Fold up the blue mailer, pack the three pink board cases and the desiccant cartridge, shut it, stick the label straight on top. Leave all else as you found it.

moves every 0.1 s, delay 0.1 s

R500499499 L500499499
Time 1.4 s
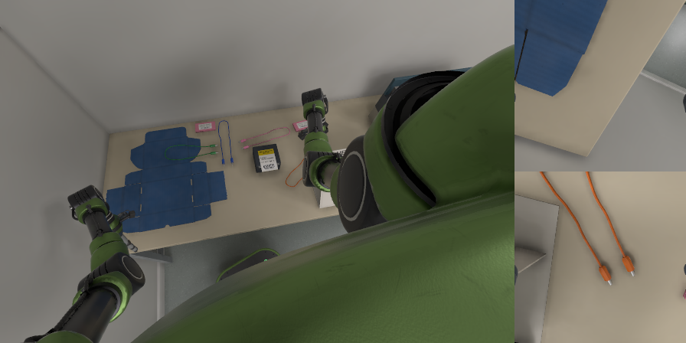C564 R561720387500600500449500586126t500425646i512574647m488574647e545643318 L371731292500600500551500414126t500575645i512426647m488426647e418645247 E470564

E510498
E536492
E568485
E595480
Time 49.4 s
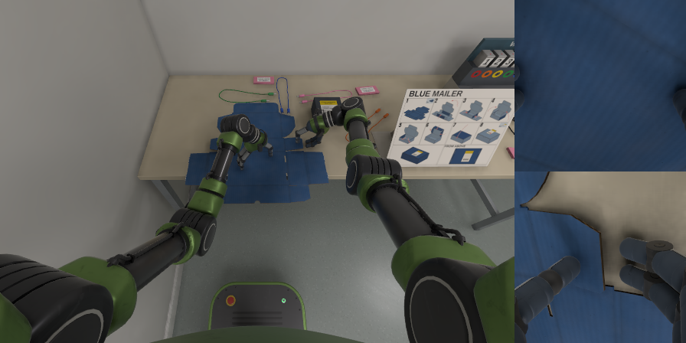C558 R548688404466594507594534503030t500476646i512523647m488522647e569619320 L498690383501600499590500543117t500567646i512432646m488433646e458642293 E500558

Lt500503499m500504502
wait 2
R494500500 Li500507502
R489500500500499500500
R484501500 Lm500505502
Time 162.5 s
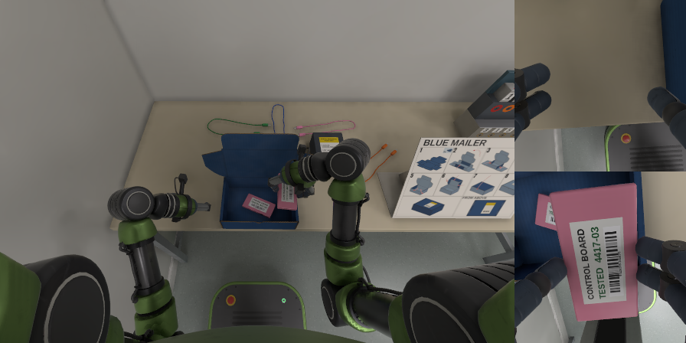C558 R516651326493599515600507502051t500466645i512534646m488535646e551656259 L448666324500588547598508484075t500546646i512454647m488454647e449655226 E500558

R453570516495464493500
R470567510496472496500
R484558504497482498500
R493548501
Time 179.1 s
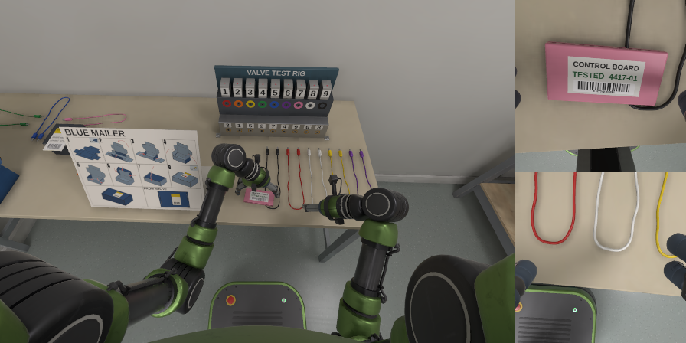C558 R552667323500588547598492515099t500441645i512558647m488558647e550655225 L500681341505600506599496484126t500572645i512429647m488429646e452655264 E500558

L500480499
hold
hold
hold
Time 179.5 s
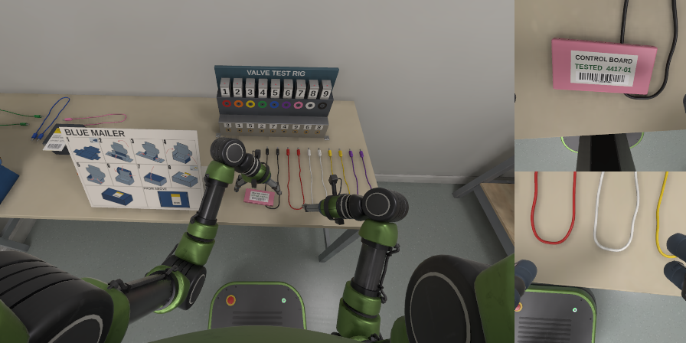C558 R552667323500588547598492515099t500441645i512558647m488558647e550655225 L500676341505600506599496484126t500575645i512426647m488426646e452654265 E500558

hold
L502520499
L504539499t500497500i500503500m500503500
L504545498t500496501i500503501m500503501
L502536498t500498500i500502500m500502500
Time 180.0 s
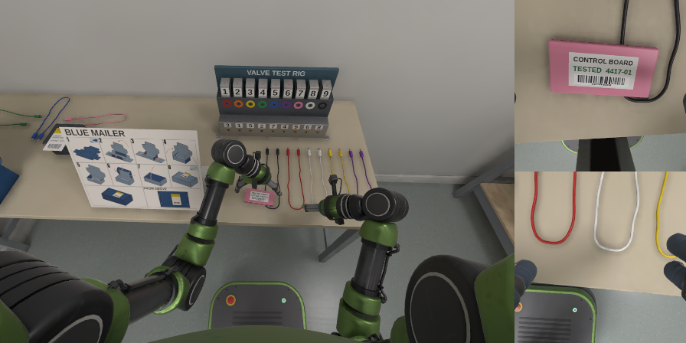C558 R552667323500588547598492515099t500441645i512558647m488558647e550655225 L501682341505600506599496484126t500573646i512428647m488428647e451655263 E500558

L501521498t500497501i500502501m500503501
L500510499t500501500i500499500m500499500
Lt500500499i500500499m500500499
Lt500498499i500503499m500503499
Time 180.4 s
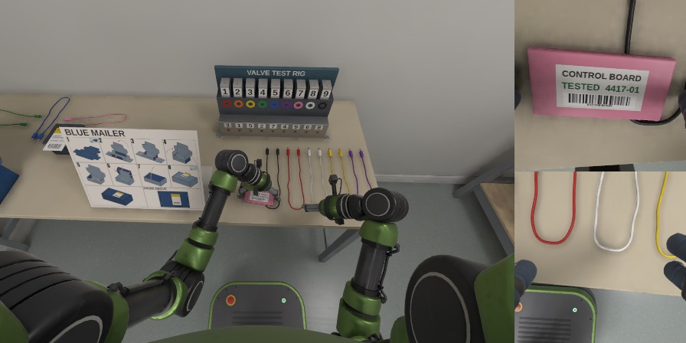C558 R552667323500588547598492515099t500441645i512558647m488558647e550655225 L501689341505600506599496484126t500572646i512429647m488429647e451655262 E500558

Lt500489499i500511499m500511499
Lt500488500i500511500m500511500
Lt500497501i500502501m500502501
Lt500499500i500502500m500503500
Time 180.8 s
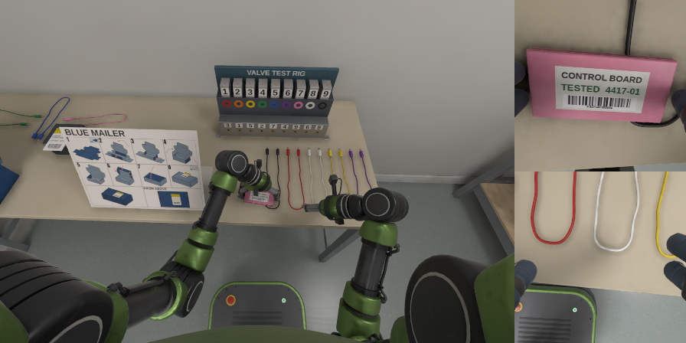C558 R552667323500588547598492515099t500441645i512558647m488558647e550655225 L501689341505600506599496484109t500563646i512437647m488437647e451655262 E500558

Lt500496500i500503500m500504500
Lt500490501i500508501m500508501
Lt500486501i500509501m500510501
Li500509501
Li500510501m500510501
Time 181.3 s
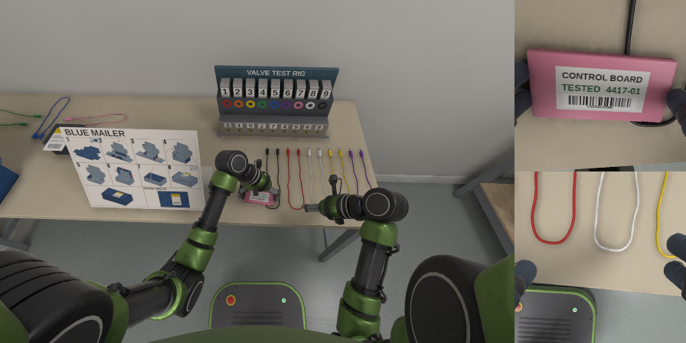C558 R552667323500588547598492515099t500441645i512558647m488558647e550655225 L501689341506600506599495484101t500559646i512441647m488441647e451655262 E500558

Lt500489501
Lm500507500
Lt500495500i500504500m500505500
Lt500497500i500503500m500503500
Lt500498500i500502499m500502500
Lt500499500i500501500
L500499499t500499500m500501500
L501498499500499502500t500500501i500500501m500500501
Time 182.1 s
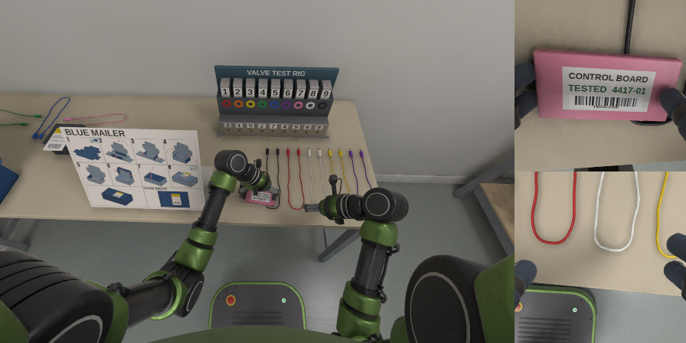C558 R552667323500588547598492515099t500441645i512558647m488558647e550655225 L501689341506600506599495484094t500556645i512444647m488444647e451655262 E500558

L502497499t500501500i500498500m500498500
L502497499501499503500t500499500i500500501m500501500
L502498499501499503500t500501500i500499500m500499500
L502498499501499503500t500505500i500496500m500496500
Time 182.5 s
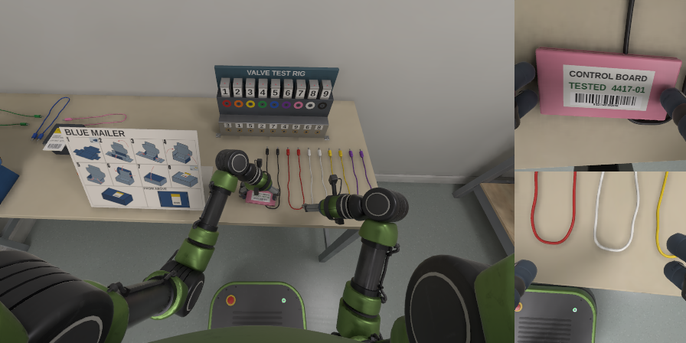C558 R552667323500588547598492515099t500441645i512558647m488558647e550655225 L501688341504600506599497485095t500556645i512443647m488444647e451655262 E500558

L502498500501499503500t500516500i500487500m500487500
Lt500520499m500487500
L501500499500499502500t500518497i500491499
L499501499t500505499
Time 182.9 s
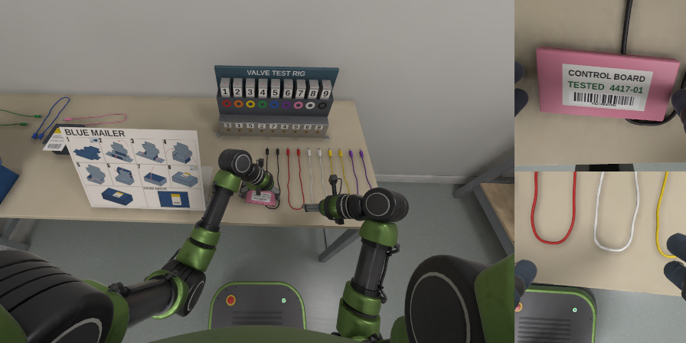C558 R552667323500588547598492515099t500441645i512558647m488558647e550655225 L502688341501600507599500486120t500570646i512432648m488433647e452655262 E500558

L493502499t500498501m500499500
L488502500t500495502
L487503500
L491504500t500498500
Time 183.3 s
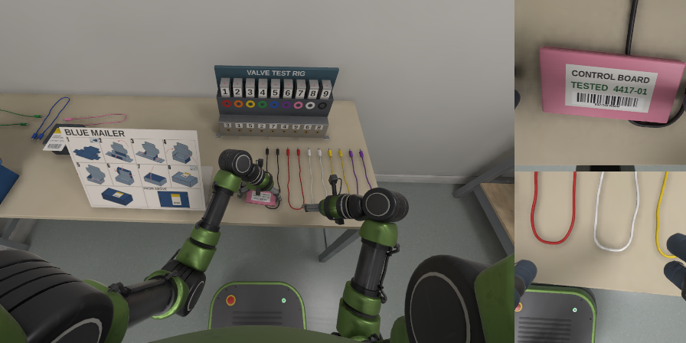C558 R552667323500588547598492515099t500441645i512558647m488558647e550655225 L500689341500600507599501487126t500573645i512430647m488429647e451655262 E500558

L495504499
hold
hold
Lt500495500i500504500m500503500
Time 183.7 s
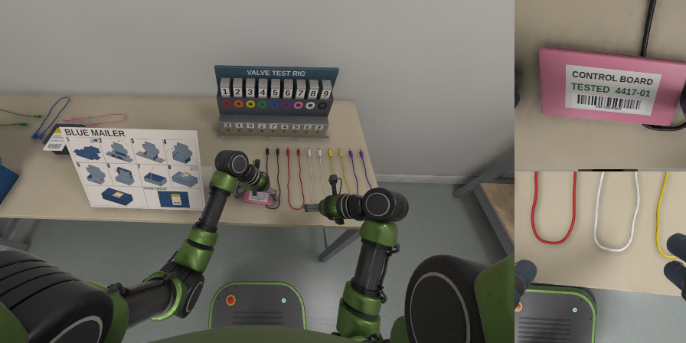C558 R552667323500588547598492515099t500441645i512558647m488558647e550655225 L498690341500600507599501487125t500572645i512430647m488429647e451655261 E500558

Lt500488500i500512500m500511500
Lm500511500
Lt500498501i500501500m500500499
Lt500496502i500502501m500501501
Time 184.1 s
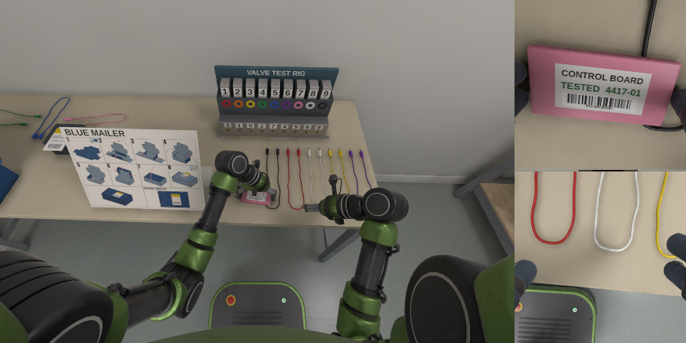C558 R552667323500588547598492515099t500441645i512558647m488558647e550655225 L498690341500600507599501487107t500563645i512439647m488438647e451655261 E500558

Lt500490502i500506501m500505501
Lt500486501i500510501m500510501
Li500510501m500509501
Lt500490501
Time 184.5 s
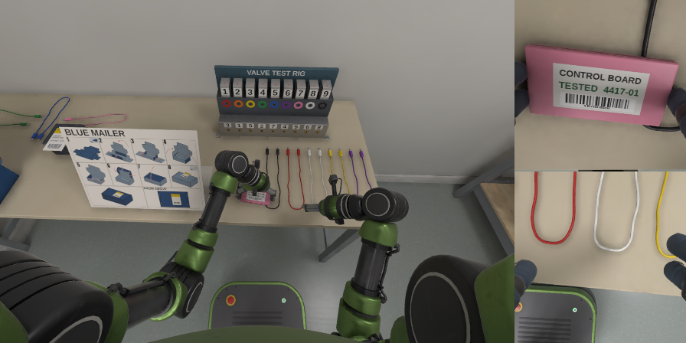C558 R552667323500588547598492515099t500441645i512558647m488558647e550655225 L498690341500600507599501487105t500560646i512438647m488438647e451655261 E500558

hold
hold
L500482499
R497500501 L499464499501500500500
R481502513497497501500 L497443496503500499500
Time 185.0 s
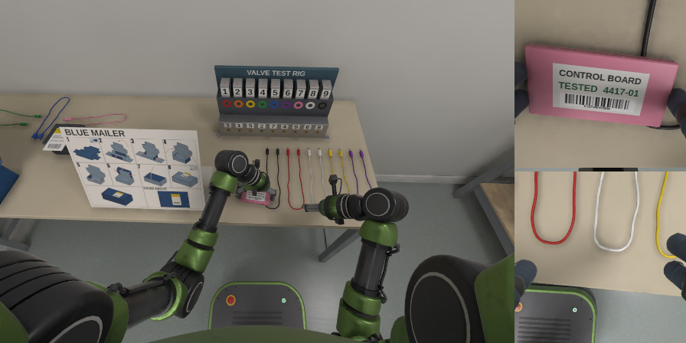C558 R552667323500588547598492515099t500441645i512558647m488558647e550655225 L498686341500600507599501487105t500560646i512438647m488438647e451655262 E500558

R462504528494494501500t500501500 L493433491506501499500
R447505540492491501500i500499500m500499500 L483431482509501499500
R439506546491490501500i500499500m500501500 L472436474512501499500
R436506547491489501500t500504500i500497500m500497500 L456449467513501499500
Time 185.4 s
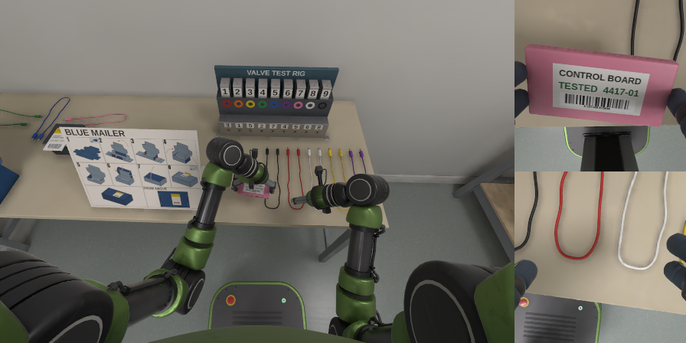C558 R539669333496591540597494523098t500442645i512557647m488557647e554657238 L495666337501599515599501486105t500560646i512438647m488438647e451655262 E500558

R435506547490489501500t500501500i500499500m500499500 L443463464513501499500
R435506546490489500500t500504500i500497500m500497500 L433478464512501500500
R435506547490489500500t500499500i500499500m500499500 L427491468512501500500
R435507547491489499500 L425503473512500501500
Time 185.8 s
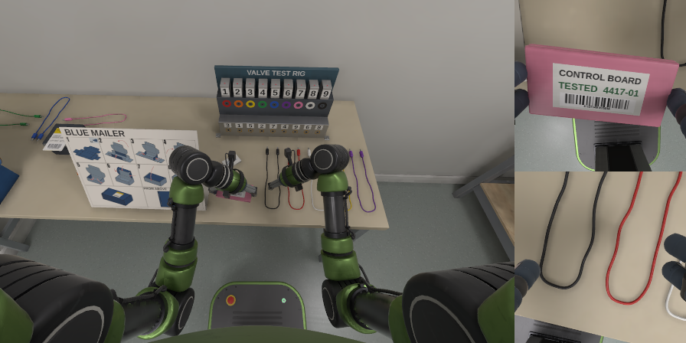C558 R522671346493595531594496533094t500444645i512555647m488556647e554656255 L479657328503596527599501485105t500560646i512438647m488438647e446657252 E500558

R435507547491489499500t500499500 L425514477512500502500
R436507547491489498500 L432529482513500503500
R436506547491490498500t500501500i500499500 L443540486514501504500
R436506547491490497500m500499500 L462535491
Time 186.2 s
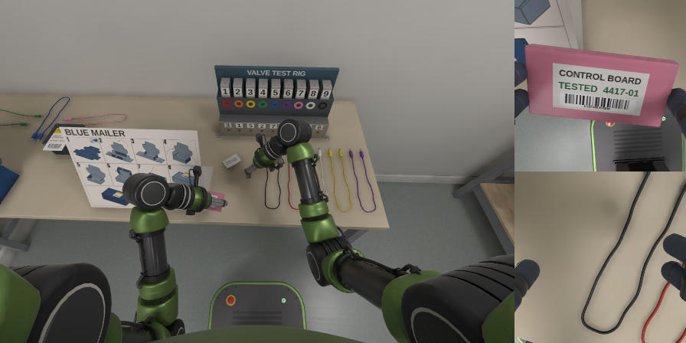C558 R500674362492598518589499545094t500444645i512555647m488555647e544648282 L455663322502591542599505485105t500560646i512438647m488438647e447655227 E500558

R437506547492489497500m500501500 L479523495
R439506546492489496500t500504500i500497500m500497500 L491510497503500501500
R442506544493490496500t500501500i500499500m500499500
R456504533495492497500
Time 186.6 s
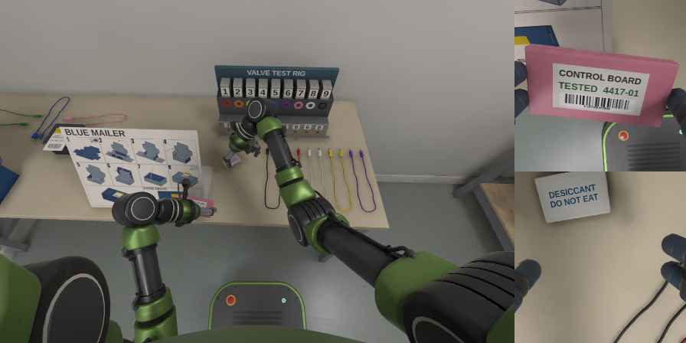C558 R480676376495600508583500555090t500446645i512553647m488554647e531633303 L450669320500588547599508485105t500560646i512438647m488438647e450654220 E500558

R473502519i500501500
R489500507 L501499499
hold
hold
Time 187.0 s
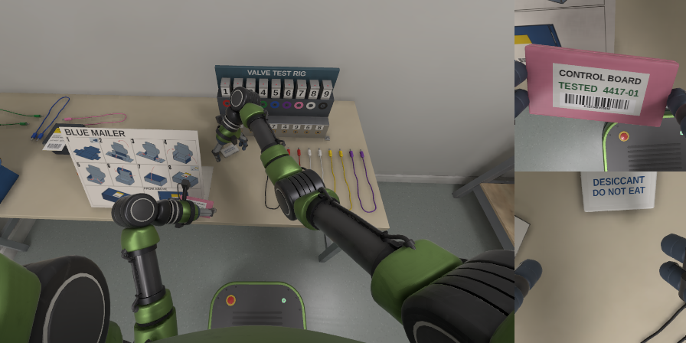C558 R473677381496600505581500559091t500445645i512553647m488554647e526624310 L450669320500588547599508485105t500560646i512438647m488438647e451654220 E500558

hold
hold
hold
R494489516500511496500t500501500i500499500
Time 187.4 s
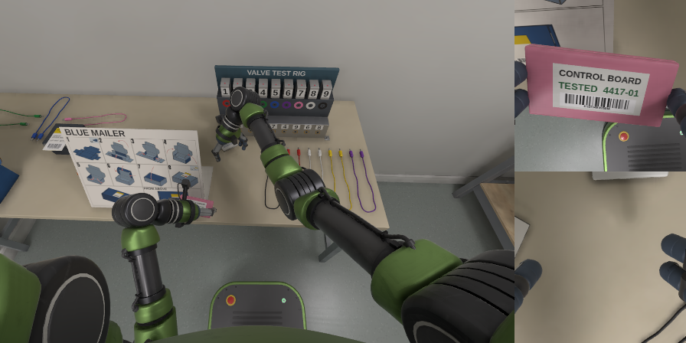C558 R473677381496600506581500559091t500445645i512554647m488554647e526624310 L450669320500588547599508485105t500560646i512438647m488438647e450654220 E500558

R487480532500523492500t500505500i500496500m500497500
R480474538500533490500t500503500
R477476530500538489500t500503500i500498500m500498500
R475479517501540491500t500507500i500495500m500495500
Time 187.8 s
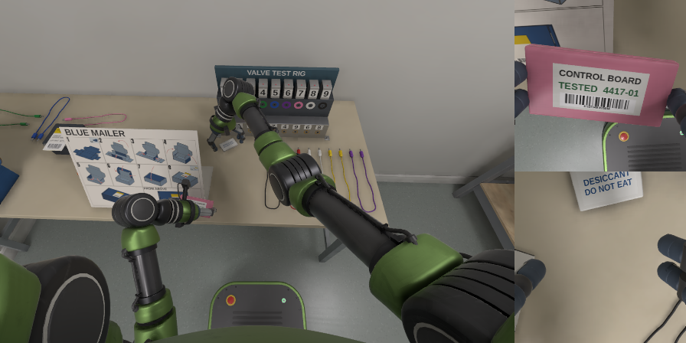C558 R469671391507600505594492534085t500448645i512550647m488552647e520612316 L450669320500588547599508485105t500560646i512438647m488438647e450654220 E500558

R475481506502542492500t500505500i500495500
R475481500503542495500m500495500
R477481500504542498500t500503500i500495500m500495500
R482485503505542501500m500495500
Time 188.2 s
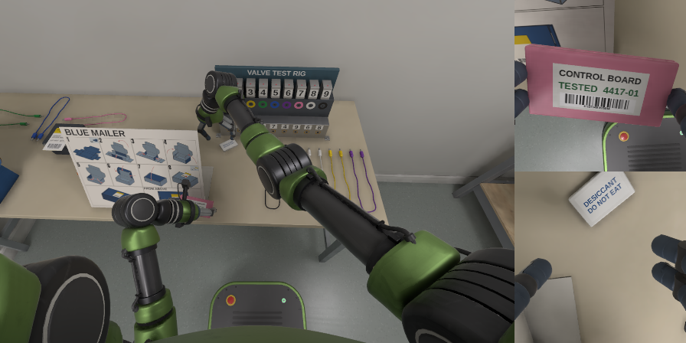C558 R461666393516599501598485490075t500454645i512546646m488547647e514608315 L450669320500588547599508485105t500560646i512438647m488438647e450654220 E500558

R489491508506542503500t500504500m500498500
R503508514506541506500t500503500i500497500m500497500
R517526517507538508500
R530545516507532509500t500506500i500495500m500494500
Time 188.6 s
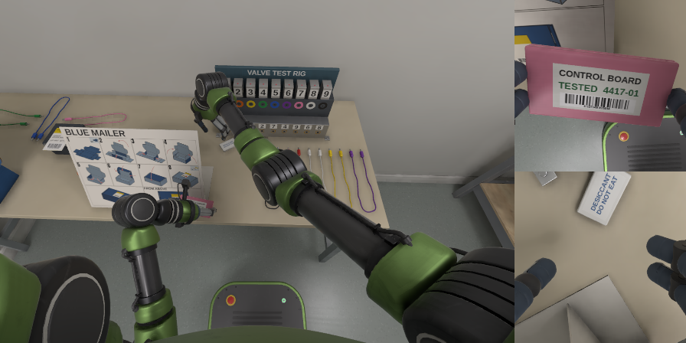C558 R460666396512599501585490448068t500457645i512542646m488543647e514612313 L450669320500588547599508485105t500560646i512438647m488438647e451654220 E500558

R536552513507525508500t500501500i500499500m500499500
R529542508505515506500t500505500i500496500m500496500
R518525503503508503500t500499500i500499500m500499500
hold
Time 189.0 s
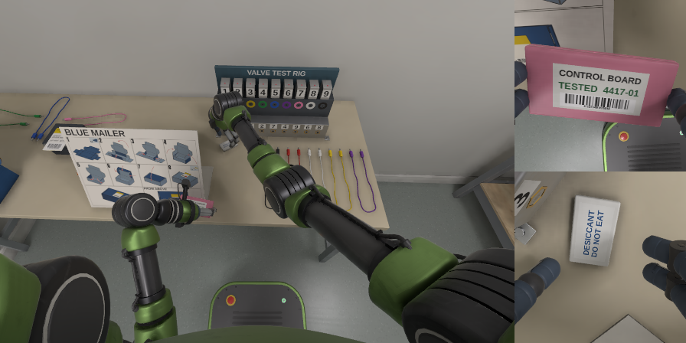C558 R469680400505600505572500431061t500461646i512539647m488540647e520621309 L450669320500588547599508485105t500560646i512438647m488438647e450654220 E500558

R502502499i500501500
hold
hold
R497513501
